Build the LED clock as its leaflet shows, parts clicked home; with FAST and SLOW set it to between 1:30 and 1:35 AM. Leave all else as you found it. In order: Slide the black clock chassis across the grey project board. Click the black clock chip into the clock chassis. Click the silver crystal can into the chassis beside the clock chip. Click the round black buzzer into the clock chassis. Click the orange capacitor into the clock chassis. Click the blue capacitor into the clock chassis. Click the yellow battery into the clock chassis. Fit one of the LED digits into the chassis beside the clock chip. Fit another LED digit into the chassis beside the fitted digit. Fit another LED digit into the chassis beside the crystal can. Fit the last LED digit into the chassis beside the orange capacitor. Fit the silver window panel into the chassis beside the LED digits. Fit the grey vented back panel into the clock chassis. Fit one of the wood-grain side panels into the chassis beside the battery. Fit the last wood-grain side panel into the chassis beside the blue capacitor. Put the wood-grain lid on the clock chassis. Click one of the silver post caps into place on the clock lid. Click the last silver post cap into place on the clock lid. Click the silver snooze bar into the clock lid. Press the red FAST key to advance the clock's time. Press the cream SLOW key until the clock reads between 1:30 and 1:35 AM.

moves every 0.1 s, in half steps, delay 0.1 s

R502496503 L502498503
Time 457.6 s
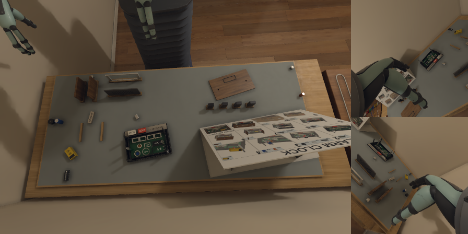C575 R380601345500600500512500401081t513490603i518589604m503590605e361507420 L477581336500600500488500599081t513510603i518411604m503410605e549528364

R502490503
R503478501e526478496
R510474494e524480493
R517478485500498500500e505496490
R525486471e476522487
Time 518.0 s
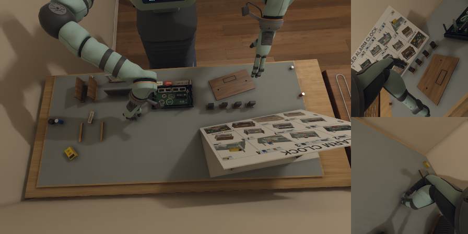C575 R450661295500600500418500443001t513530604i514549605m506536560e411587347 L563632338500600500505500600081t513522597i518400598m504399599e610583420

hold
Rm500500497
hold
Rt501511497m500500497
hold
hold
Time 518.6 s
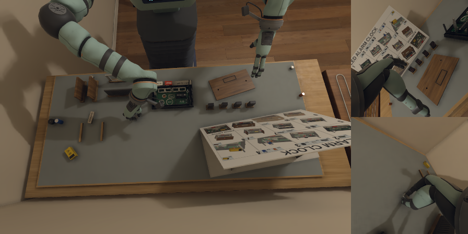C575 R450661295500600500418500443001t513530604i513549605m506537555e411587347 L563632338500600500505500600081t513522597i518400598m504399599e610583420

R499486503500498500500m500501498
R499474503500496500500
R499464503500490500500
R500456504500484500500
R504454507500482500500
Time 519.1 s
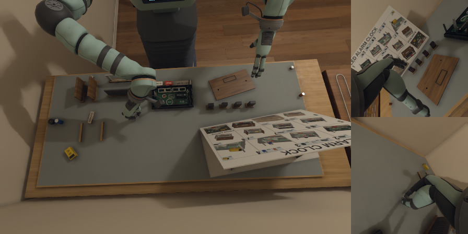C575 R450656295499600500420500440001t513530604i513549605m506538553e410585348 L563632338500600500505500600081t513522597i518400598m504399599e610583420

R507456508500480500500
R511458510500482500500
R514462512500482500500
R517464513500482500500
R521468515502484499500
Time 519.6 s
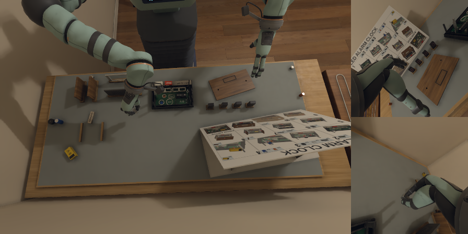C575 R453645297499600500432499426001t513530604i513549605m506538553e406579350 L563632338500600500505500600081t513522597i518400598m504399599e610583420

R525474518502484499500
R529478520499482498500
R534480521499480498500
R536484525500478500500
R541490529500478500500
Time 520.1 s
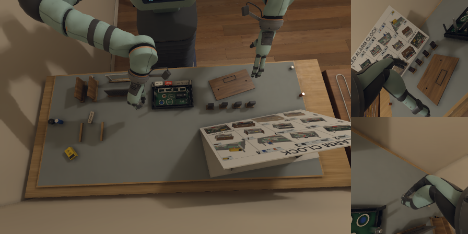C575 R461639302500600500446500416001t513530604i513549605m506538553e407576351 L563632338500600500505500600081t513522597i518400598m504399599e610583420

R546494530500476500500
R546498530502476499500
R546502530502476499500
R543506528499476498500
R536510525499480498500
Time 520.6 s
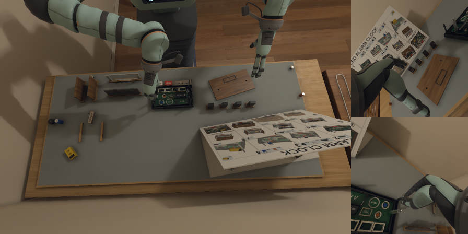C575 R475639310499600500469500405001t513530604i513549605m506538553e412576350 L563632338500600500505500600081t513522597i518400598m504399599e610583420

R530512522500482500500
R528516518502482499500
R525522518502482499500
R518526515500484500500
R514530512499484498500
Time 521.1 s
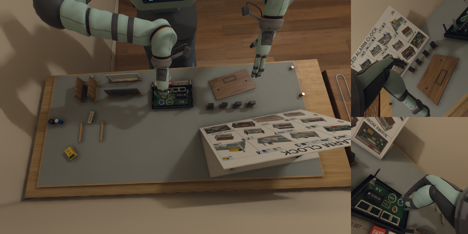C575 R483643315499600500485500401001t513530604i513549605m506538553e415579349 L563632338500600500505500600081t513522597i518400598m504399599e610583420

R512534512499482498500
R507536508500482500500
R503534505500482500500
R499528503
R498518501499496498500
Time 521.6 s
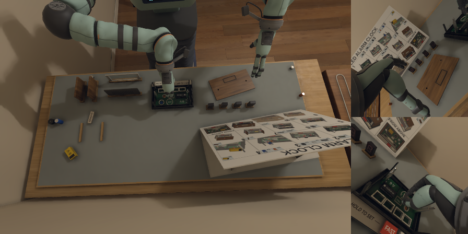C575 R486653317499600500501500400001t513530604i513549605m506538553e414588346 L563632338500600500505500600081t513522597i518400598m504399599e610583420

R499508503
hold
hold
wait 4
R497500502
R497502502
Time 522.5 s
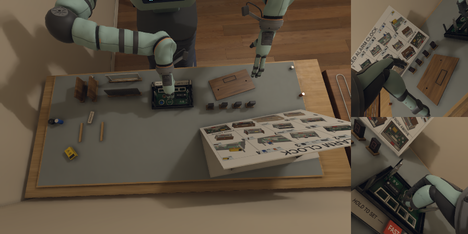C575 R486656317500600500503500400001t513530604i513549605m506538553e414590346 L563632338500600500505500600081t513522597i518400598m504399599e610583420

R497502502
R497504502
R497504502
R499504503
hold
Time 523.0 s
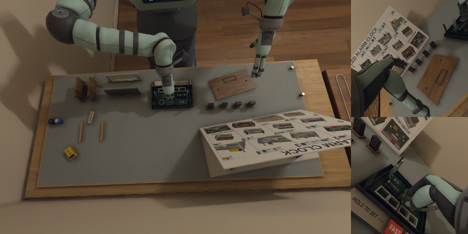C575 R486658317500600500503500400001t513530605i513549605m506538553e414591345 L563632338500600500505500600081t513522597i518400598m504399599e610583420

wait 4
Rt501506498i501495498
Rt500499500i500499500
Ri500501500
Rt500499500i500502500
Rt500498500i500503500
Rt500497500i499504500
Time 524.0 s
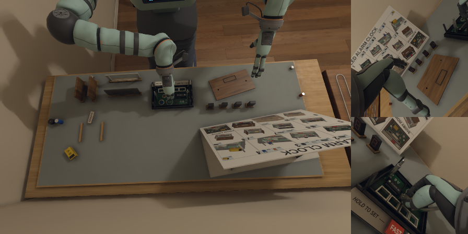C575 R486658317500600499503500400003t513529605i513550605m506538553e414591345 L563632338500600500505500600081t513522597i518400598m504399599e610583420

Rt500495500i499505500
hold
Rt500494501i499506501
Rt500494501
R497498502t500493501
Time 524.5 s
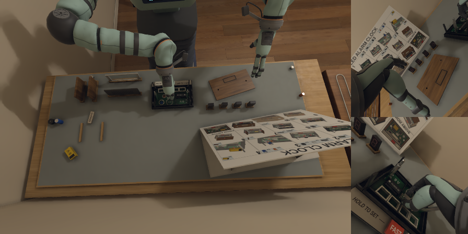C575 R486658317500600499503499400005t513528604i513552604m506538553e414591345 L563632338500600500505500600081t513522597i518400598m504399599e610583420

Ri499505501
R498494504t500493501
R498488504t500492502i499506502
R498482504t500494501i500502501m500499510
R498476504493500500500t500504499i501494499m500499509
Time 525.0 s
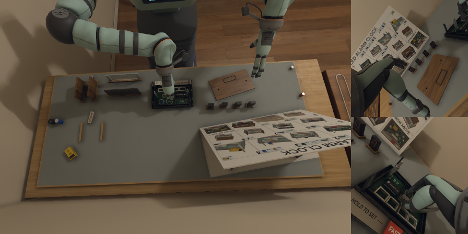C575 R486657317500600499503499400011t513524604i512557606m506538553e414590346 L563632338500600500505500600081t513522597i518400598m504399599e610583420

R500478496488500500500t499502500i500496499m500500505
R500486481486500499500m499500502
R499496479490500499500m499500502 L498498501
R499504491496500500500
R498508501
